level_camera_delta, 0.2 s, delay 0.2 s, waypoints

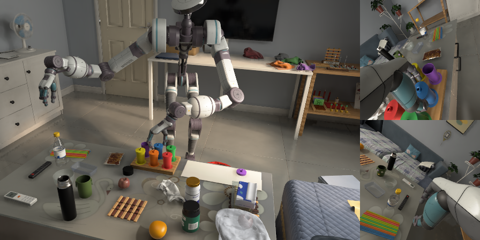R -778 613 1583, -1 100 -7, -20 -7 -98, 27, tips 21 25 153, 22 90 154, 9 54 93. L -112 850 1513, 0 100 -1, 89 1 46, 62, tips 21 -16 153, 30 -99 155, 5 -99 154. Camera 967, 1 41 91, 100 -3 0

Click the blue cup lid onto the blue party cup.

R500500500499500500500t500500500i500500500m500500499 L502484502500500500499t500500500i500500500m500500500
